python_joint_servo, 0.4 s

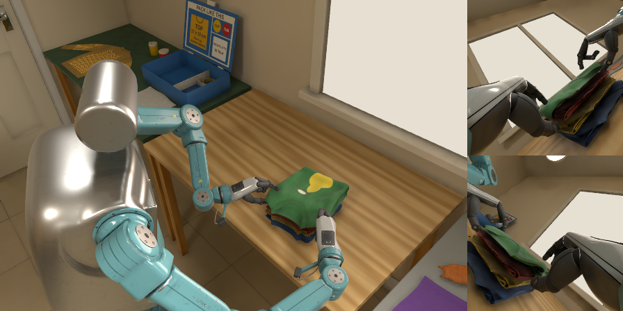R joints 43 30 -34 67 139 -47 -100, 611 -123 87, 39 72 -57, 27 51 82, 27, tips 15 17 124, 15 76 125, 6 44 74. L joints 77 23 -122 109 -39 -95 118, 528 54 72, 81 -12 -57, -57 8 -82, 27, tips 15 -18 124, 15 -76 126, 6 -43 74. Torso joints 240. Base. Camera 157 -759 989, 23 73 -64, 93 -35 -7
right.servo_j([0.750, 0.522, -0.602, 1.173, 2.424, -0.824, -1.744])
right.gripper.move(0.027)
right.move_thumb(0.015, 0.017, 0.124)
right.move_index(0.015, 0.076, 0.125)
right.move_middle(0.006, 0.044, 0.074)
left.servo_j([1.335, 0.403, -2.136, 1.896, -0.678, -1.652, 2.063])
left.gripper.move(0.027)
left.move_thumb(0.015, -0.018, 0.124)
left.move_index(0.015, -0.076, 0.126)
left.move_middle(0.006, -0.043, 0.074)
torso.move(0.240)
base.move(0.000, 0.000, 0.000)

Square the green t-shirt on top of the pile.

right.servo_j([0.758, 0.511, -0.601, 1.150, 2.423, -0.834, -1.752])
right.gripper.move(0.031)
right.move_thumb(0.015, 0.016, 0.124)
right.move_index(0.015, 0.079, 0.125)
left.move_thumb(0.015, -0.017, 0.124)
